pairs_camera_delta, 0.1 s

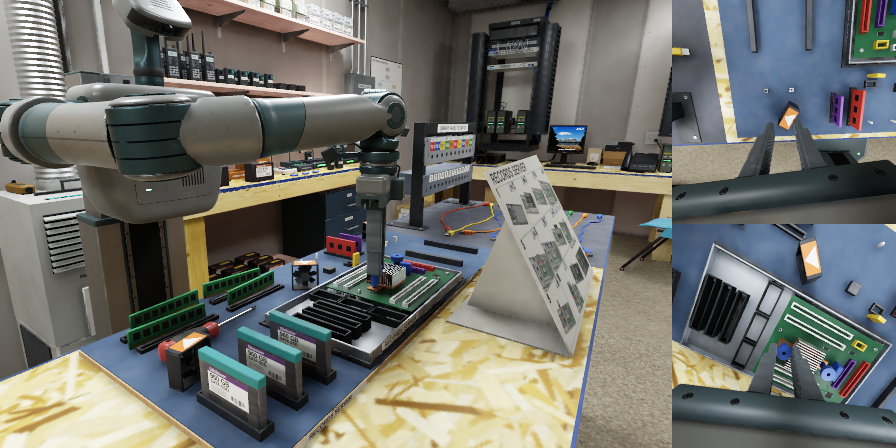R 71 73 712, 0 97 25, 28 -24 93, 23. L 98 -55 1074, 0 97 24, -50 21 -84, 32. Camera 325, 0 -97 -24

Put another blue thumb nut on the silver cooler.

R: position x=-1 y=+1 z=+0 rotation rx=-0.1 ry=+34.4 rz=+8.7 grip=-23 | L: position x=+0 y=+0 z=+0 rotation rx=+0.0 ry=+0.1 rz=+0.0
